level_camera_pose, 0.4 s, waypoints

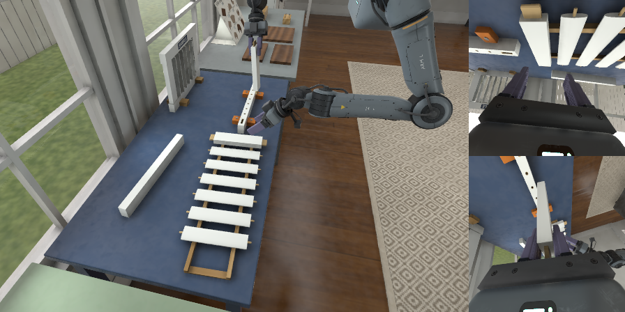R 91 499 1197, -2 88 -47, 95 -13 -29, 26. L 80 627 838, -64 72 25, -38 -2 -93, 70. Base. Camera 767, 0 68 73, 100 0 0
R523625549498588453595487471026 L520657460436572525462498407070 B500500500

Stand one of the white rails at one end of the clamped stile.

R527626575492593463598500478000 L520662466453588510481500402070
